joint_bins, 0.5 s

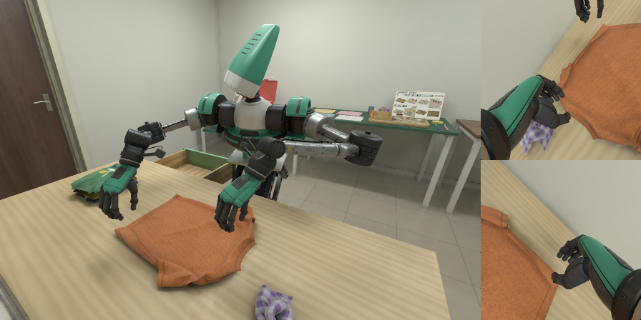R joints 81 46 -62 95 50 -76 44, 642 -200 889, 1 1 -100, 100 -1 1, 35, tips 15 22 124, 21 72 126, 4 72 126, -12 73 121, -28 74 109. L joints 92 52 -74 104 76 -63 16, 577 127 906, -1 -1 -100, -81 59 0, 36, tips 15 -22 125, 21 -72 126, 4 -72 125, -13 -73 121, -27 -74 110. Torso joints 173. Base. Camera 1025 338 1286, -85 -36 -38, -39 92 -1

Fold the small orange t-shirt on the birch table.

127 132 129 130 128 128 129 93 128 128 128 128 128 128 128 128 128 128 128 128 128 128 128 129 123 127 123 124 125 134 95 128 128 128 128 128 128 128 128 128 128 128 128 128 128 128 128 128 128 128
